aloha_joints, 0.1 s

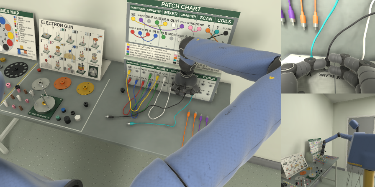R joints 103 38 -123 94 -61 -4 55, 875 -303 915, 21 -6 -98, 0 100 -6, 4, tips 0 -16 160, 15 10 161, -15 12 160. Torso joints 752. Base. Camera 24 -310 1843, 63 19 -75, 29 -96 0
[1.801, 0.666, -2.145, 1.638, -1.056, -0.065, 0.952, 0.03, 0.000, -0.016, 0.160, 0.015, 0.010, 0.161, -0.015, 0.012, 0.160, 0.752, 0.000, 0.000, 0.000]

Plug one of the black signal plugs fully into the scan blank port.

[1.798, 0.660, -2.143, 1.622, -1.055, -0.060, 0.944, 0.00, 0.000, -0.009, 0.156, 0.015, 0.005, 0.159, -0.015, 0.007, 0.158, 0.752, 0.000, 0.000, 0.000]
